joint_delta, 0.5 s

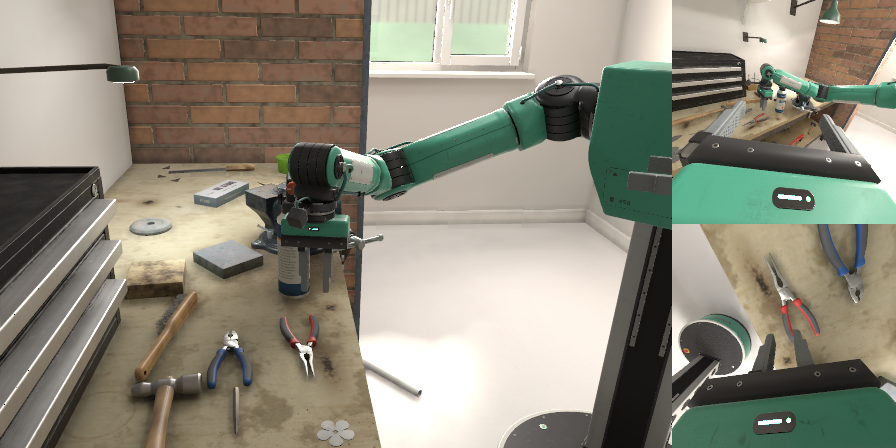R joints 56 45 -39 79 -118 104 -15, 680 -417 108, 6 6 -100, 56 -83 -1, 26. L joints 45 16 -15 108 -83 74 -32, 568 33 374, 4 -100 -7, -100 -3 -3, 110. Torso joints 651. Camera 1328 167 557, -72 -60 -36, -65 76 2

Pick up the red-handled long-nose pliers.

R479487485469484454485500 L500500500499500500500500
